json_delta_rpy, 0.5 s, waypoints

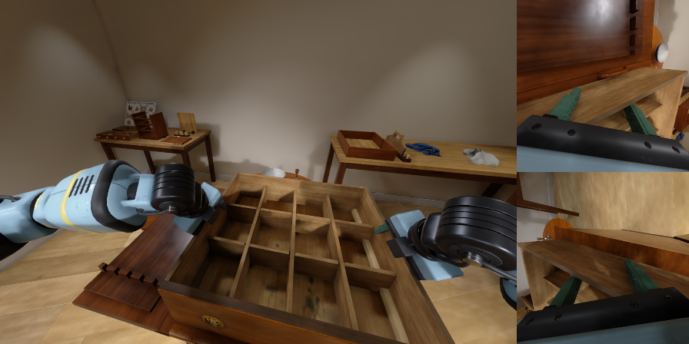R 517 -227 993, 50 0 -87, -81 -35 -47, 77. L 518 222 993, 50 0 -86, 81 -35 47, 78. Base. Head 13 30. Camera 195 20 1354, 85 19 -50, 22 -98 0

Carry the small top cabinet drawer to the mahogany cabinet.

{"right": {"position": {"x": 0.8, "y": -5.9, "z": 32.0}, "rotation": {"roll": 3.9, "pitch": 0.5, "yaw": -7.5}, "grip": 0.32}, "left": {"position": {"x": 0.1, "y": -9.0, "z": 31.5}, "rotation": {"roll": -4.1, "pitch": 0.4, "yaw": 7.5}, "grip": 0.35}, "base": {"forward": -0.1, "left": 0.0, "turn_left": 0.0}}
